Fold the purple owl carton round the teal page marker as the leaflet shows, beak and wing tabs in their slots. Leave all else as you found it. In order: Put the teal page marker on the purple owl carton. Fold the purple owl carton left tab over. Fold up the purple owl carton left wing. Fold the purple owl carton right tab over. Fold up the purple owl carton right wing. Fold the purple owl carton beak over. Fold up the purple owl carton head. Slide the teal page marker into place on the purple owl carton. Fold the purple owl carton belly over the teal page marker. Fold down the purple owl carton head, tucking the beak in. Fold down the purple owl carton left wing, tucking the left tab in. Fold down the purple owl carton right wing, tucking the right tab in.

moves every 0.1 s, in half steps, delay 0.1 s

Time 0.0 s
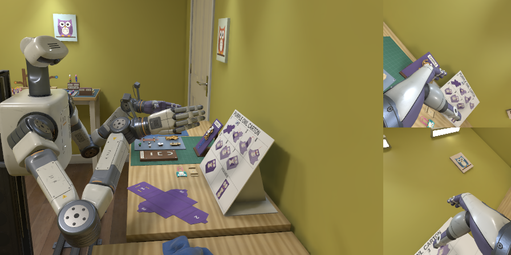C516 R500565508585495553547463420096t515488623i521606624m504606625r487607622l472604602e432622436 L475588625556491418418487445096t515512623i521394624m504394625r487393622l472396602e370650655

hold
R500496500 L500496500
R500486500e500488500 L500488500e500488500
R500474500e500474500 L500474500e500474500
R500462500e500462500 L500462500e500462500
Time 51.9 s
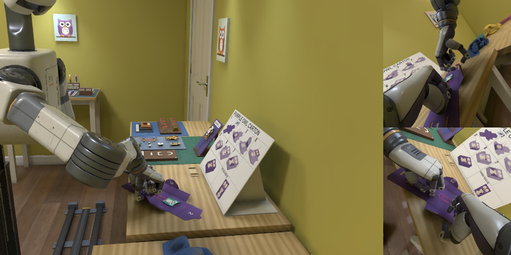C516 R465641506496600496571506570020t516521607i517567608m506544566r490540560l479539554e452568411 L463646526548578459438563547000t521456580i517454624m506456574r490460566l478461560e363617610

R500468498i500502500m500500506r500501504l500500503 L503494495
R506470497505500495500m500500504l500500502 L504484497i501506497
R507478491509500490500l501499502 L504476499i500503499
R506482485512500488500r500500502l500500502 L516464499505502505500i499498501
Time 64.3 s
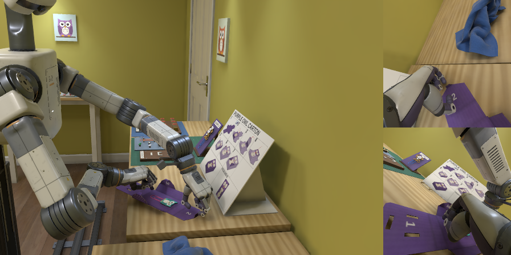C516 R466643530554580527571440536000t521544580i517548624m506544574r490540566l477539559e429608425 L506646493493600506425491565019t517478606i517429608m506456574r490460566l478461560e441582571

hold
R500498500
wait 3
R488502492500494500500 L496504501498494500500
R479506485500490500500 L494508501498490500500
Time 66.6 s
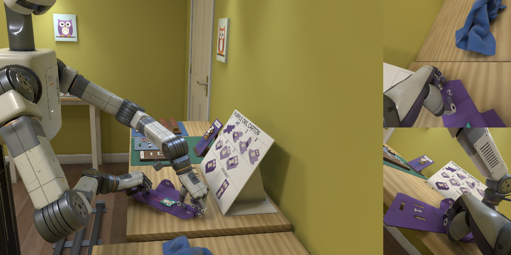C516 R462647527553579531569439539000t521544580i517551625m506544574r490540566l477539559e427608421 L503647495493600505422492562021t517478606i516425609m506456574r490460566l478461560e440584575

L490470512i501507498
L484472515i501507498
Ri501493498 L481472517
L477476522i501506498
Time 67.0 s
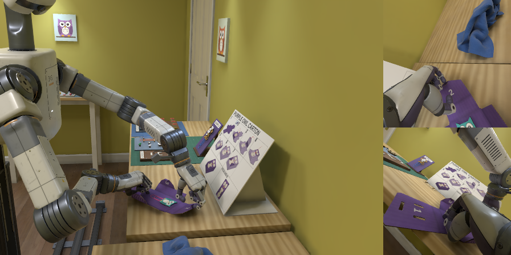C516 R461647527553579531569439539000t521544580i517551625m506544574r490540566l477539559e427608421 L501641496494600505422492562021t517478606i517427608m506456574r490460566l478461560e441581579

Ri501492497 L475480522i500503499
Ri501492497 L477480520i499498501
L475486520i499497501
L475490520
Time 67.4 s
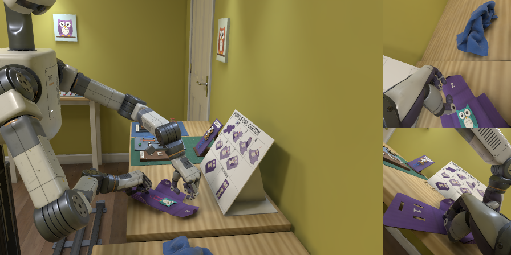C516 R462647527553579531568439539000t521544580i517548625m506544574r490540566l477539559e427608421 L496636501493600505422492562018t517478606i517432606m506456574r490460566l478461560e440581586

L477496518
L480500515
L488502510
hold
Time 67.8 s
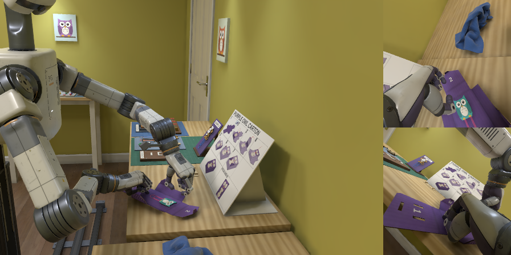C516 R462647528553579531569439539000t521544580i517548624m506544574r490540566l477539559e427608421 L491635504493600505422492562019t517478606i517430607m506456574r490460566l478461560e438581592

hold
Ri501494498
hold
Ri501495498
Ri501494498
hold
L504500499
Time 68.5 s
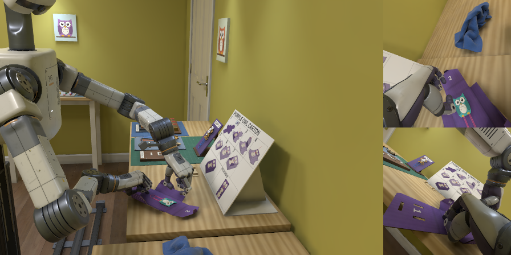C516 R462647527553579531569439539000t521544580i517548625m506544574r490540566l477539559e427608421 L490635505493600505422491562019t517478606i517430607m506456574r490460566l478461560e438581592

hold
hold
Ri501493497
hold
R504508497 L500496500
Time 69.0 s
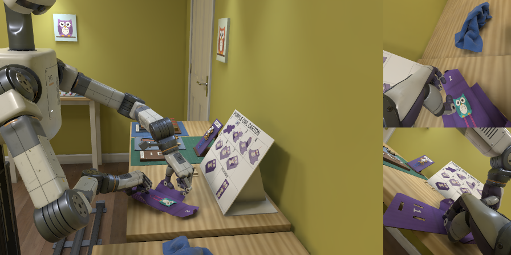C516 R462647527553579531569439539000t521544580i517549625m506544574r490540566l477539559e427608421 L490635505493600505422491562019t517478606i517430607m506456574r490460566l478461560e438581592

R508498501i501492497 L500484500
R508488501i502490496 L509486494
R506478501i501492497 L525502482
R502478500i500498499 L539522467
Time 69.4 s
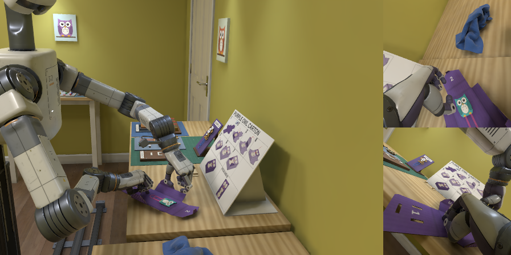C516 R463646528553580530569439540000t521544580i518545624m506544574r490540566l477539559e428607421 L491633505493600505422492562019t517478606i517430607m506456574r490460566l478461560e438580592

R500486500i499503502 L552534457
R498496500500502500500i499504502 L553542456
Ri499504501 L544544462e509504436
R498500502i500502501 L530544475
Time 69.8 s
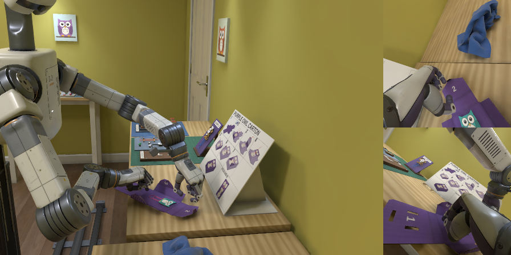C516 R463643528553580530569440539000t521544580i518545623m506544574r490540566l477539559e428607421 L500638497492600505422491562019t517478606i517430607m506456574r490460566l478461560e441581580

R498502502i499503501 L514538489
L504528497
L500514502
hold
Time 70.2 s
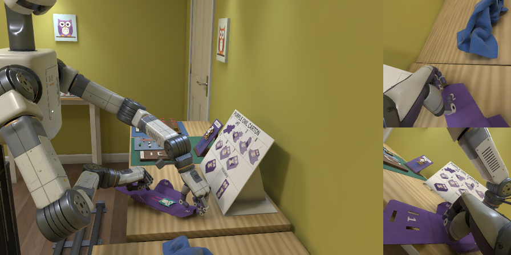C516 R462643528553580529569440539000t521544580i517547624m506544574r490540566l477539559e428608421 L504646494493600505422491562019t517478606i517430607m506456574r490460566l478461560e441583573

hold
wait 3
L498500500
hold
hold
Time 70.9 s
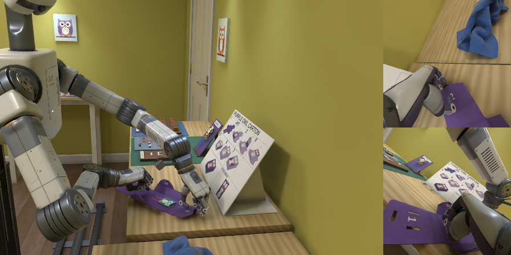C516 R462643528553580529569440539000t521544580i517548624m506544574r490540566l477539559e428608421 L504647494493600505422491562019t517478606i517430607m506456574r490460566l478461560e441583573

hold
R497508496500498500500e506496497 L498512500500498500500
R493516495500496502500 L498520500
R493520495 L498522498502498500500
R495520497 L500514500
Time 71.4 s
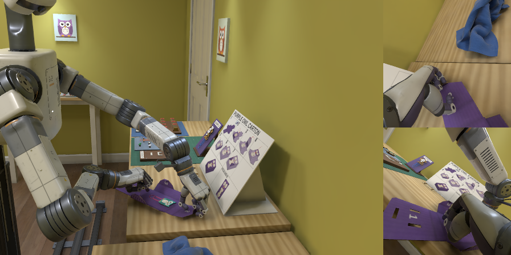C516 R462645528552580530569440540000t521544580i517548624m506544574r490540566l477539559e428607421 L504649494493600505422491561019t517478606i517430607m506456574r490460566l478461560e440584573

R495518497 L498508500
R495516497 L496506503500500500500i500499501
R497516496 L495506505
Ri500498499 L493506507t500499501
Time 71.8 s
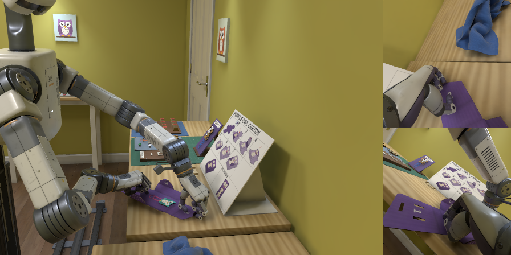C516 R461647527552580531569440540000t521544580i517551625m506544574r490540566l477539559e427608420 L504650494494600505421492561019t517478606i517429607m506456574r490460566l478461560e440585572

L493506507
L493506507t499499501
L495502507i499500501
Ri501494498 L497496505i500501501
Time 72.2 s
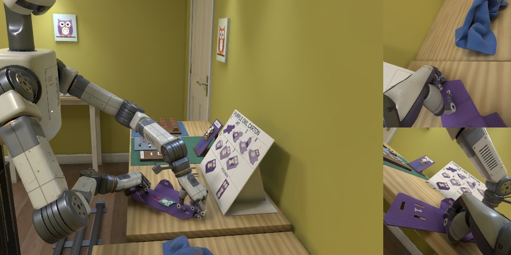C516 R460647527552579531569439540000t521544580i516553626m506544574r490540566l477539559e427608420 L502650494494600505421492561019t517476607i517428607m506456574r490460566l478461560e440585574

Ri501493498 L499490504t500501500i500502501
L499484504i500504500
Ri501492498 L495476507
Ri501493498 L493472509i501505499
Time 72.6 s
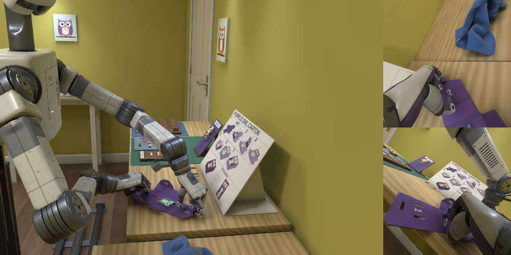C516 R460647527552579531569439540000t521544580i516552626m506544574r490540566l477539559e427608420 L502648495493600505421491561020t516477607i516426609m506456574r490460566l478461560e440584575

Ri501492497 L490470512
Ri502491497 L486470514i501505499e503484528
Ri502490496 L481472517i500505499
Ri502491497 L477474520i500504499
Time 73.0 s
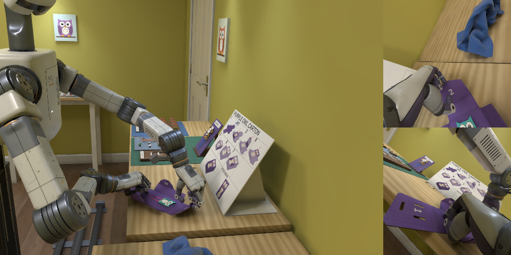C516 R461647527552579531569439540000t521544580i517551625m506544574r490540566l477539559e427608420 L500641497494600506421492561020t516477607i517429608m506456574r490460566l478461560e441582579

Ri501490496 L475476518i500502499
L475480518i500501499
Ri501489496 L475488520
Ri502490496 L475492520i500500499
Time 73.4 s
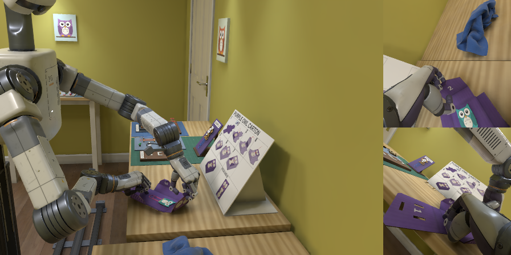C516 R461647527552579531569439540000t521544580i517550625m506544574r490540566l477539559e427608420 L495636501494600506421491561018t516477607i517431607m506456574r490460566l478461560e440581586

L475496520i500499500
Ri502490496 L479498518
Ri502490496 L488500510
Ri501491496 Li500499500
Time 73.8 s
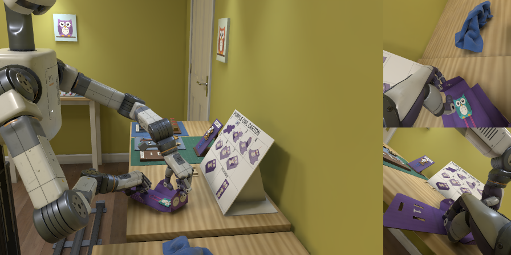C516 R461647527552579531569439540000t521544580i518548624m506544574r490540566l477539559e427608420 L490635505494600506421491561019t516477607i517430607m506456574r490460566l478461560e438581592

hold
hold
hold
hold
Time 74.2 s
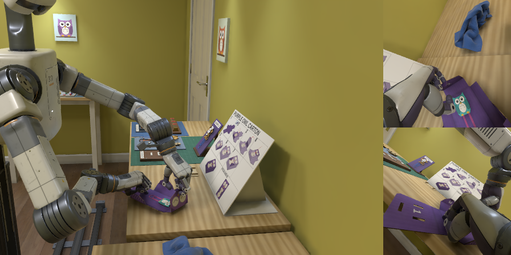C516 R461647527552579531569439540000t521544580i517547624m506544574r490540566l477539559e427608420 L489635505493600506421491561019t516477607i517429607m506456574r490460566l478461560e438581593

L502500498
hold
L502500500
hold
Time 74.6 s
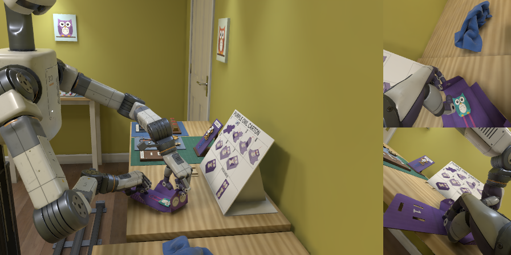C516 R461647527552579531569439540000t521544580i517547624m506544574r490540566l477539559e427608420 L489635505493600506421491561019t516477607i517429607m506456574r490460566l478461560e438581592

Ri501492497
hold
L504502497t501495499
Ri501493497 L507504493
L513508492t501495500
L520514499
